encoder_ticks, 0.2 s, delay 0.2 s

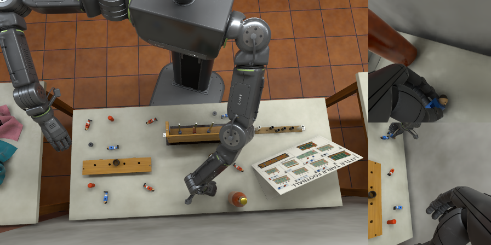R joints 101 79 -116 112 90 -34 -36, 502 -319 988, 29 -17 -94, 50 87 0, 50, tips 13 8 105, 17 71 106, 3 70 106, -10 71 102, -23 73 91. L joints 58 15 -115 40 69 -61 135, 531 238 662, -1 -21 -98, -2 -98 21, 9, tips 14 -27 104, 19 -49 106, 3 -49 105, -10 -45 103, -24 -45 92. Torso joints 770. Base. Camera 521 143 1946, -20 -6 -98, -29 96 0
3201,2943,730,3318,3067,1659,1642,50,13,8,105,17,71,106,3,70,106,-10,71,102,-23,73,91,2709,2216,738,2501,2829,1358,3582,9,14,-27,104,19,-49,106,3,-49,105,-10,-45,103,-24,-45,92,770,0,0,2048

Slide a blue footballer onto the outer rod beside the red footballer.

3201,2944,730,3318,3068,1659,1641,49,13,8,105,18,71,106,3,70,106,-10,71,102,-23,73,91,2808,2332,713,2749,2811,1372,3556,0,14,-46,97,17,-37,102,3,-46,104,-10,-41,101,-24,-45,92,770,0,0,2048
